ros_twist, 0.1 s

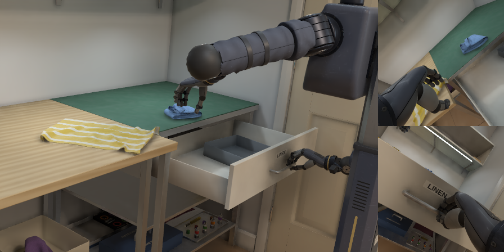R 244 -223 670, 70 12 -70, 70 0 71, 3, tips 15 44 123, 22 62 125, 4 61 125, -12 64 121, -29 62 109. L 482 187 930, 17 -2 -98, -97 14 -17, 48, tips 15 -15 124, 21 -79 126, 4 -79 125, -12 -79 122, -28 -81 109. Base. Camera -462 1518 1336, 55 -78 -28, -80 -60 9

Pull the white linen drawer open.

right_twist: {linear: {x: 0.000, y: 0.000, z: 0.000}, angular: {x: 0.00, y: 0.00, z: 0.00}}
right_gripper: {position: 0.000}
right_thumb: {thumb_x: -0.026, thumb_y: -0.220, thumb_z: 0.135}
right_index: {index_x: 0.011, index_y: 0.135, index_z: 0.054}
right_middle: {middle_x: -0.001, middle_y: 0.076, middle_z: 0.037}
right_ring: {ring_x: -0.005, ring_y: 0.015, ring_z: 0.008}
right_little: {little_x: -0.005, little_y: 0.017, little_z: 0.000}
left_twist: {linear: {x: 0.000, y: 0.000, z: 0.000}, angular: {x: 0.00, y: 0.00, z: 0.00}}
left_gripper: {position: 0.048}
left_thumb: {thumb_x: 0.000, thumb_y: 0.000, thumb_z: 0.000}
left_index: {index_x: 0.000, index_y: 0.000, index_z: 0.000}
left_middle: {middle_x: 0.000, middle_y: 0.000, middle_z: 0.000}
left_ring: {ring_x: 0.000, ring_y: 0.000, ring_z: 0.000}
left_little: {little_x: 0.000, little_y: 0.000, little_z: 0.000}
cmd_vel: {linear: {x: 0.000, y: 0.000}, angular: {z: 0.00}}
